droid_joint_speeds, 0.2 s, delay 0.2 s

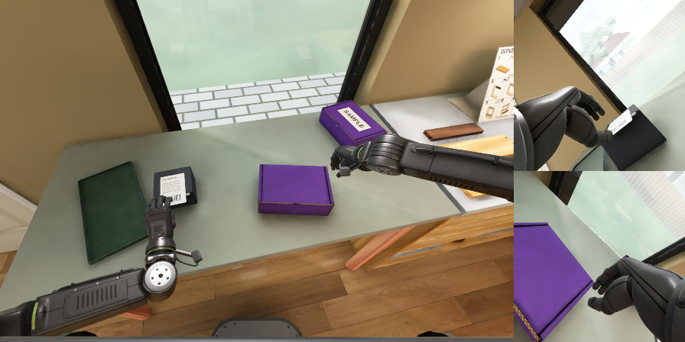R joints 81 62 -104 111 44 -46 59, 527 -236 1007, 2 1 -100, 98 20 2, 14, tips 13 26 105, 18 52 105, 3 53 105, -11 53 102, -23 55 92. L joints 8 55 -68 119 116 81 -71, 426 243 967, 76 19 -62, -60 -15 -78, 27, tips 13 -20 105, 18 -59 106, 3 -59 105, -11 -59 102, -23 -61 92. Torso joints 855. Base. Head 0 52. Camera 128 0 1518, 61 0 -79, 0 -100 0

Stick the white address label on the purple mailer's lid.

[-0.01, 0.00, 0.00, -0.01, -0.01, 0.00, 0.00, 0.83, 0.000, 0.000, 0.000, 0.000, 0.000, 0.000, 0.000, 0.000, 0.000, 0.000, 0.000, 0.000, 0.000, 0.000, 0.000, -0.01, -0.06, 0.07, -0.17, -0.01, -0.11, 0.07, 0.67, 0.000, 0.000, 0.000, 0.000, 0.000, 0.000, 0.000, 0.000, 0.000, 0.000, 0.000, 0.000, 0.000, 0.000, 0.000, 0.003, 0.000, 0.000, 0.00, 0.00, 0.00]
